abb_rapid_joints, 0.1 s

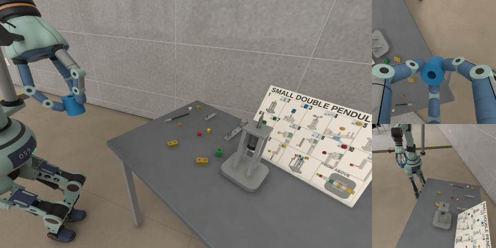R joints 31 17 66 7 66 165, 532 -289 363, 34 -17 -92, -90 24 -37, 30, tips 0 -24 146, 19 11 146, -19 11 146. Torso joints 183. Base. Camera 758 -618 529, 4 83 -56, 100 -2 4
MoveAbsJ [30.9,16.5,65.9,7.1,66.0,164.7], vmax, fine, tool0;
g_MoveTo 29.7;
Set_thumb [0.0,-23.8,145.9];
Set_index [19.4,11.1,146.2];
Set_middle [-19.3,11.4,146.3];
Set_torso [183.3];
Set_base [0.0,0.0,0.0];

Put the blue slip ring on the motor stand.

MoveAbsJ [30.8,16.5,65.9,7.1,66.0,164.8], vmax, fine, tool0;
g_MoveTo 14.9;
Set_thumb [0.0,-14.4,142.0];
Set_index [5.6,3.9,139.4];
Set_middle [-5.7,4.8,140.2];
Set_base [4.8,-34.6,4.4];
